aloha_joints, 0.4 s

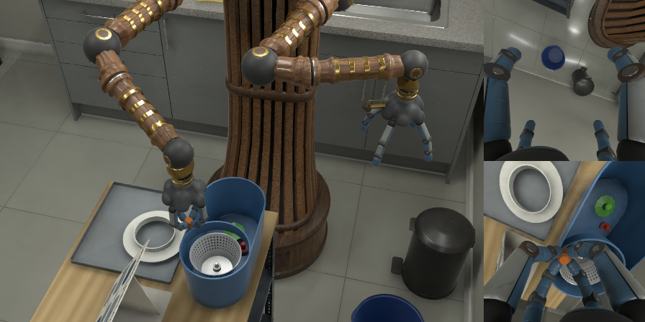R joints 24 93 -109 80 96 -72 -15, 773 -97 232, -1 0 -100, 36 93 -1, 19, tips 0 -19 177, 19 0 177, 0 20 177, -20 0 177. L joints -27 89 89 132 -88 -92 -43, 444 480 349, 2 -1 -100, -46 -89 0, 195, tips 0 110 179, 110 0 179, 0 -110 179, -110 0 179. Torso joints 437. Base. Camera 1844 336 1638, -68 -17 -71, -21 98 -3
[-0.474, 1.550, 1.562, 2.305, -1.540, -1.607, -0.743, 1.00, 0.000, 0.110, 0.179, 0.110, 0.000, 0.179, 0.000, -0.110, 0.179, -0.110, 0.000, 0.179, 0.426, 1.615, -1.896, 1.390, 1.680, -1.265, -0.265, 0.10, 0.000, -0.019, 0.177, 0.019, 0.000, 0.177, 0.000, 0.020, 0.177, -0.020, 0.000, 0.177, 0.437, 0.000, 0.000, 0.000]

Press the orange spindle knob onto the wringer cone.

[-0.474, 1.545, 1.570, 2.306, -1.531, -1.603, -0.744, 1.00, 0.000, 0.110, 0.179, 0.110, 0.000, 0.179, 0.000, -0.110, 0.179, -0.110, 0.000, 0.179, 0.226, 1.568, -1.875, 1.130, 1.696, -1.293, -0.317, 0.02, 0.000, 0.001, 0.165, -0.011, 0.000, 0.156, 0.000, -0.010, 0.157, 0.011, 0.000, 0.157, 0.440, 0.000, 0.000, 0.000]
